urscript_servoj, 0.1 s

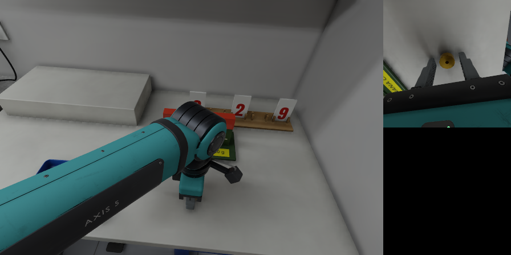R joints 28 -25 125 0 79 -125, 362 -160 17, 0 0 -100, -99 -13 0, 48. Camera 102 -206 497, 71 15 -69, 25 -97 4
servoj([0.4897, -0.4320, 2.1904, 0.0024, 1.3803, -2.1898])
rq_move(144)

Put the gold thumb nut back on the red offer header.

servoj([0.4882, -0.4323, 2.1953, 0.0028, 1.3750, -2.1885])
